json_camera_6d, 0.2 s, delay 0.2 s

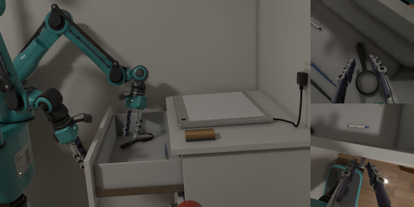R -236 203 1299, 39 83 40, 1 42 -91, 33. L -101 125 1609, -15 99 -2, -78 -11 62, 46. Camera 567, -7 -97 -25
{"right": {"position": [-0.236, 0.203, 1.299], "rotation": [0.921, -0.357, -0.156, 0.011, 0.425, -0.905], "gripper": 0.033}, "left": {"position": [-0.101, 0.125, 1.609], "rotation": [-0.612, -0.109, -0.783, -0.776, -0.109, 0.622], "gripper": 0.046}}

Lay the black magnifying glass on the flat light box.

{"right": {"position": [-0.239, 0.205, 1.300], "rotation": [0.927, -0.347, -0.143, 0.015, 0.416, -0.909], "gripper": 0.023}, "left": {"position": [-0.100, 0.151, 1.614], "rotation": [-0.614, -0.110, -0.782, -0.774, -0.109, 0.623], "gripper": 0.046}}
